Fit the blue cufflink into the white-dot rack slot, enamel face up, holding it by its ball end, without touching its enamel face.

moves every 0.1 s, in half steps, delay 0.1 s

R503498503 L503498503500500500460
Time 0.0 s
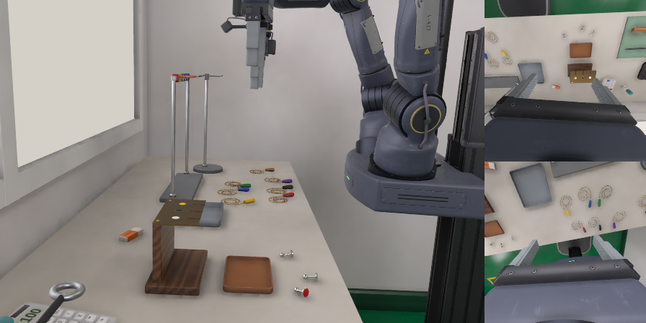C511 R510510553500600500513500599110e576442596 L507497464500600500487500401110e583439481

L507512501500498500460
L513532501500496500460
L520560500499494499460
L525584503500492497460
L528598503500490497460
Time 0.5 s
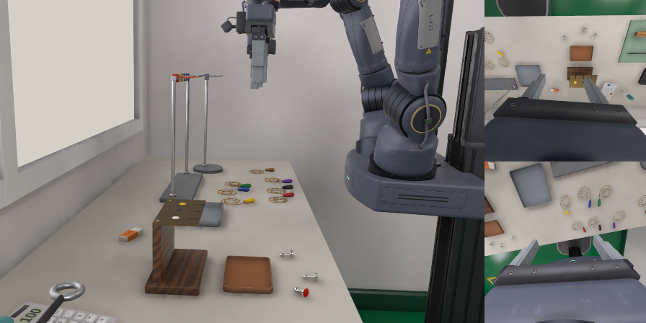C511 R510510554500600500513500599110e576442596 L511513464502600500492500400056e585439481

L530600501500490497463
L530598501500488497500
L530602501500488497500
L527602501500490497500
L524600501500490497500
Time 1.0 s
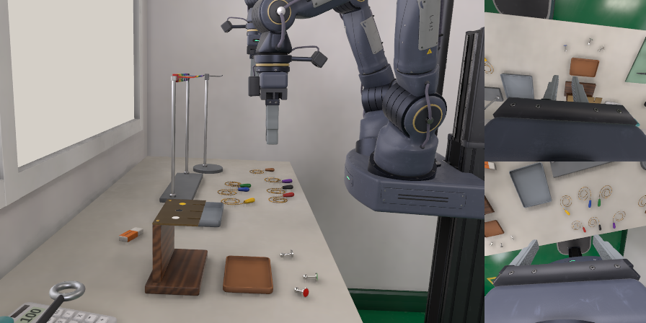C511 R510510554500600500513500599110e576442596 L518541464505600500502500400026e581440479

L524602501500490497500
L524600501500490497500
L521600501500490497500
L518600501500490497500
L516594501499492499500
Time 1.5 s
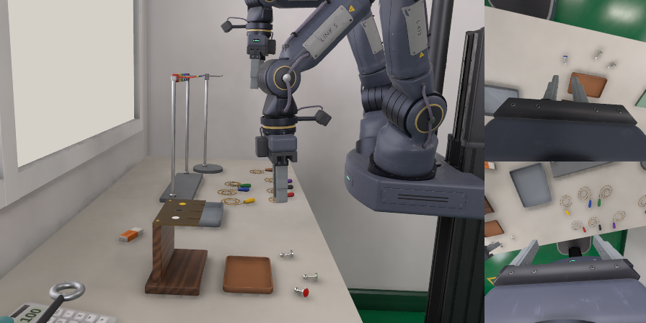C511 R510510554500600500513500599110e576442596 L522566463508600501511500401026e566447476

L510576501499492499500
L506552503
L503530503
L504514501
L503504500
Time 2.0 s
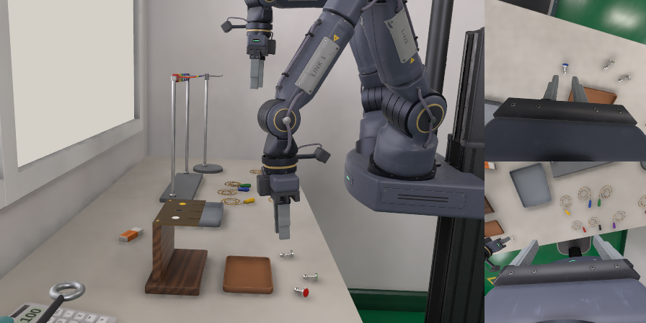C511 R510510554500600500513500599110e576442596 L524580464509600501514500401026e558454473

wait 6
L503496503
hold
hold
L501500501
L500510503
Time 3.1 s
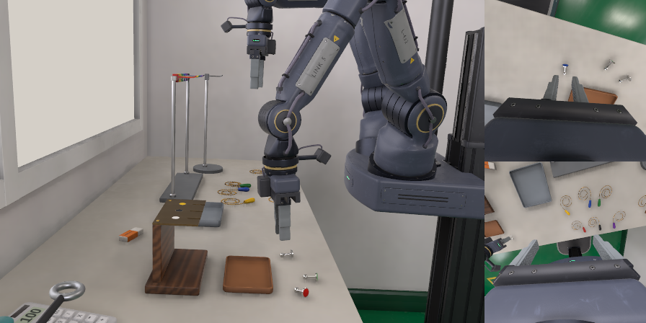C511 R510510554500600500513500599110e576442596 L524580464509600501514500401026e558454473

L500522503
L500530503
L500534503500502500500
L501530501
L503522503
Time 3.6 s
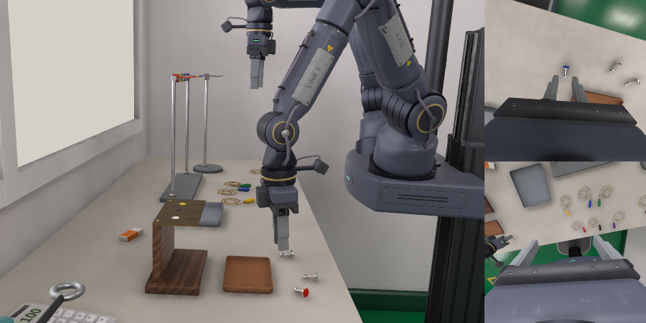C511 R510510554500600500513500599110e576442596 L524588464509600501513500401026e552459472

L503514503
L503508503
L501504501
hold
hold
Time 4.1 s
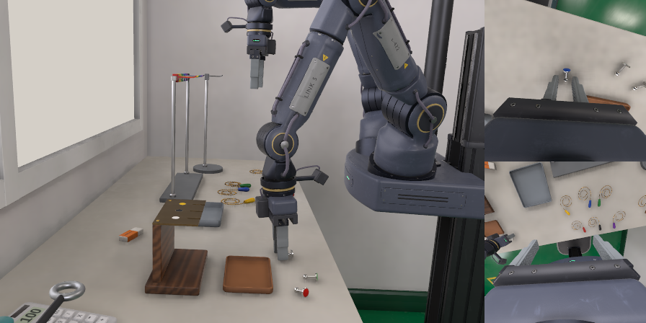C511 R510510554500600500513500599110e576442596 L524590464509600501513500401026e550460472

hold
L501498501500500500474
hold
hold
hold
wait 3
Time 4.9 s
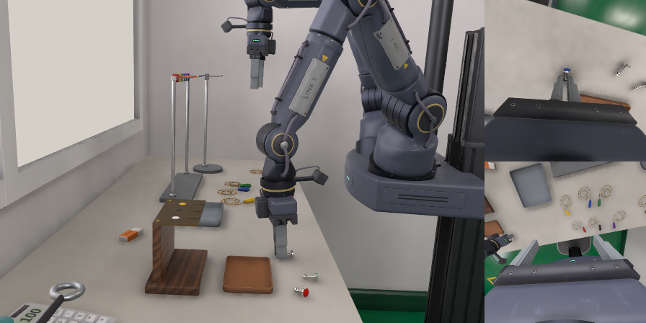C511 R510510554500600500513500599110e576442596 L524590464509600501513500401007e550460472

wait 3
L501480499501496499500
L501460499501490496500
L500452497503480489500
L499454493506472483500
L496458490507466482500
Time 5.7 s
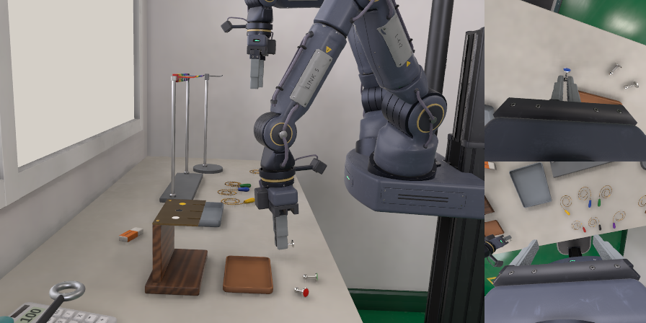C511 R510510554500600500513500599110e576442596 L523583463514599504524501403007e554457473

L496464490507466482500
L496468490507466482500
L494472489508466483500
L494474486511466483500
L493476484513466484500
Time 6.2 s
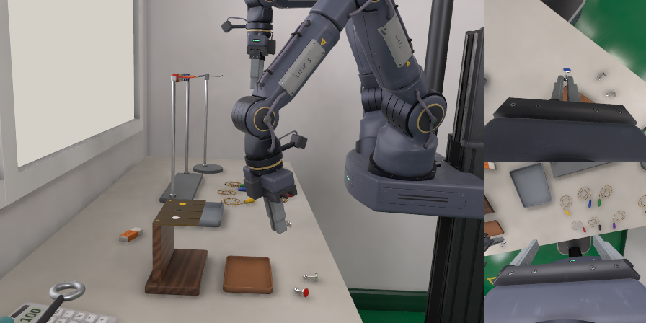C511 R510510554500600500513500599110e576442596 L521573460528594520556501417007e552459471

L493478484513466484500
L493480484513468484500
L491480483514466486500
L490482482514466489500
L490486482514468489500
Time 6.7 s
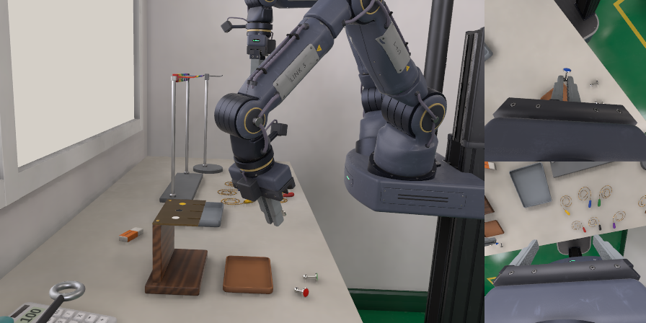C511 R510510554500600500513500599110e576442596 L519569455531587539577501436007e549466465

L490486482517468489500
L489488483518466490500
L489488483517466491500
L487488482517466491500
L487490482518466493500
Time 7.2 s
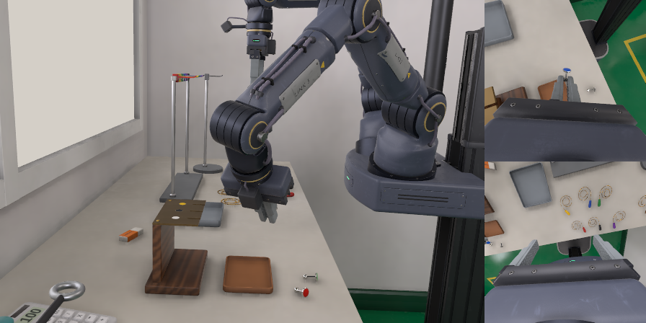C511 R510510554500600500513500599110e576442596 L515565449523575562594500466007e548476458

L487492482518466496500
L487492479518466496500
L486494480518466496500
L486496483518466499500
L486496483520466500500
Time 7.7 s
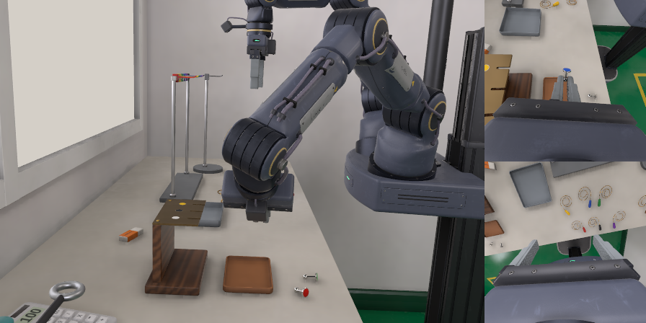C511 R510510553500600500513500599110e576442596 L510564444503562578600499497007e551485450

L484496482520466500500
L484496482518466501500
L483496483517464503500
L484498484517466503500
L484498484518466504500
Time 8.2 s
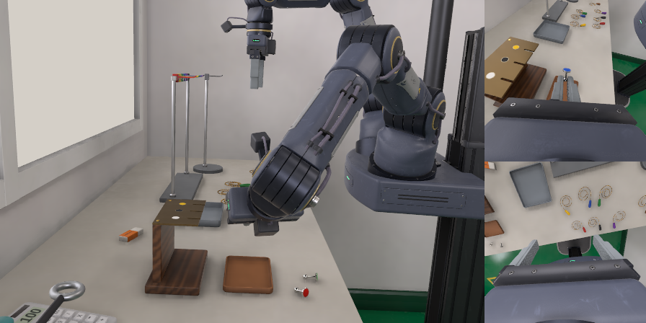C511 R510510554500600500513500599110e576442596 L506563439476548585596497529007e556491443

L482500485517466506500
L483500486517464506500
L483500489517466508500
L482500487516464510500
L483500489514466508500
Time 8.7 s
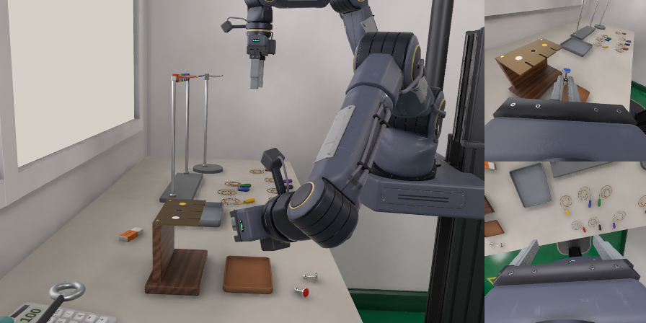C511 R510510554500600500513500599110e576442596 L501564435450533580584496554007e562493439

L483500489513466510500
L483502492513466513500
L482502493513464513500
L482502496511464511500
L484502496510466513500
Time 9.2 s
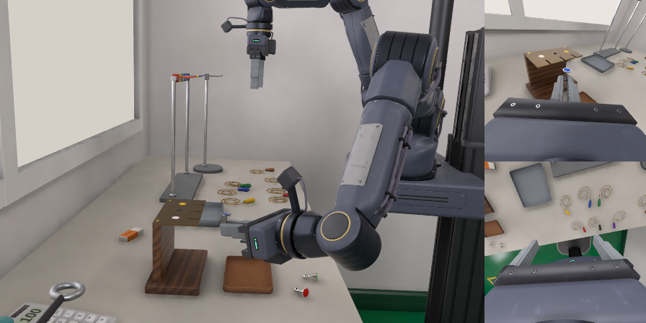C511 R510510554500600500513500599110e576442596 L495565432424517562562495578007e567493436

L486502497509470511500
L489502500507476510500
L493500501504484507500
L496498501501490504500
hold
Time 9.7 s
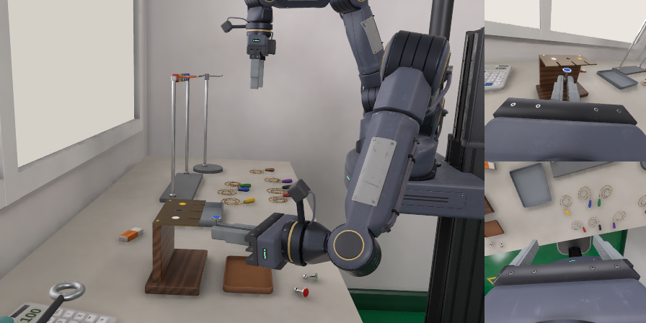C511 R510510554500600500513500599110e576442596 L492566431411507544544494590007e570494435

hold
hold
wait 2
L493496501
L483496500
L477496500
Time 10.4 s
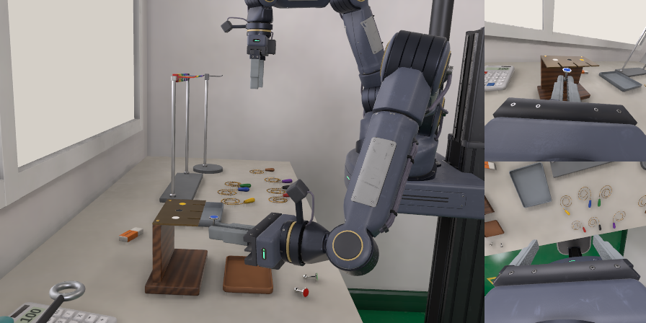C511 R510510554500600500513500599110e576442596 L490566431410507544543494590007e569494435

L479496501
L484496501
L487498501
L490498501
L490498501
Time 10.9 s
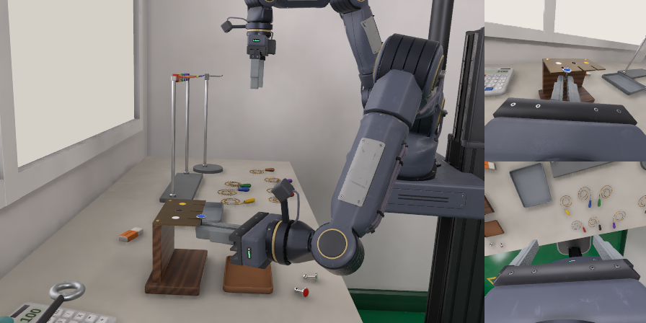C511 R510510554500600500513500599110e576442596 L485566431410507544543494590007e567495436

L490496501
L487496501
L487498501
L490498501
L494498503
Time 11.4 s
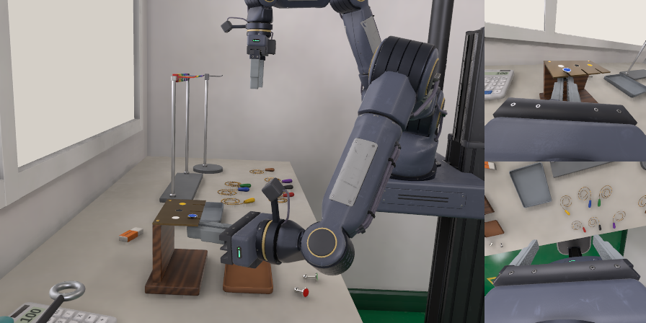C511 R510510554500600500513500599110e576442596 L481566431410507544543494590007e565496436

L496500501
hold
L499500501
hold
L501498501
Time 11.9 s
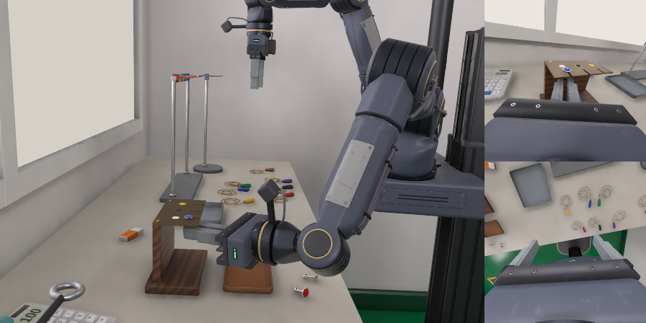C511 R510510554500600500513500599110e576442596 L480566431410507544543494590007e565497436

hold
hold
L503498503500500500519
hold
hold
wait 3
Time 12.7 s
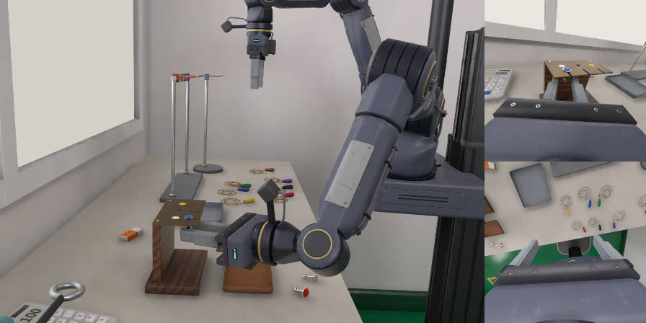C511 R510510554500600500513500599110e576442596 L480566432410507544543494590026e565497436

L508496497
L520496491
L538496487
L555496487
L565488488
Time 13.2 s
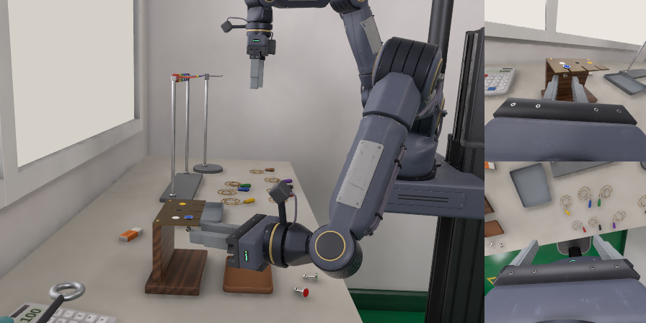C511 R510510554500600500513500599110e576442596 L487566429410507543543494590026e569496435

L572480487
L566472487
L549474490
L530480496
R501500501 L516488499
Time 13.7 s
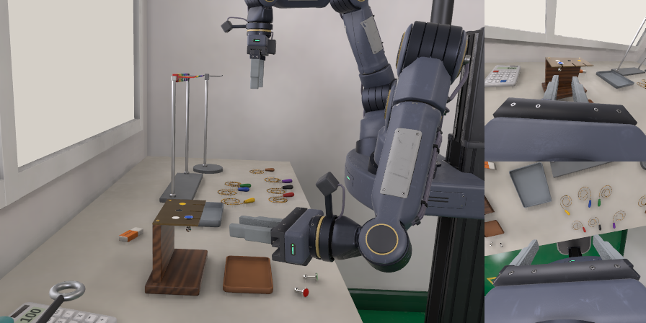C511 R510510554500600500513500599110e576442596 L502560426410507543543494590026e576489435

hold
hold
hold
hold
hold
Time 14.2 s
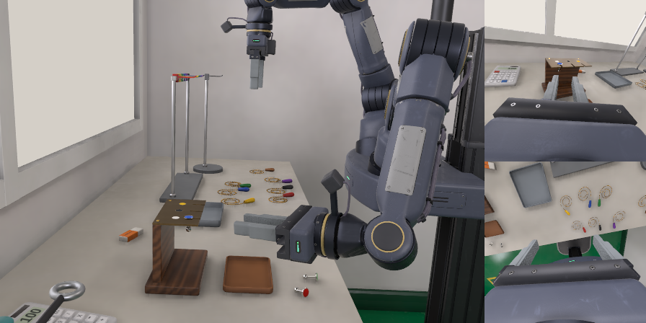C511 R510510553500600500513500599110e576442596 L502560425410507544543494590026e576489435

hold
hold
L501498501
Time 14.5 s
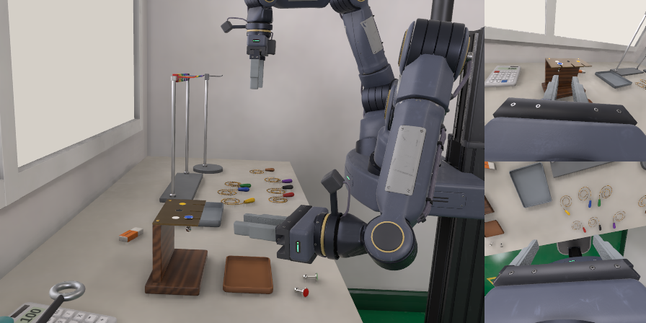C511 R510510553500600500513500599110e576442596 L502560425410507544543494590026e576489435

done
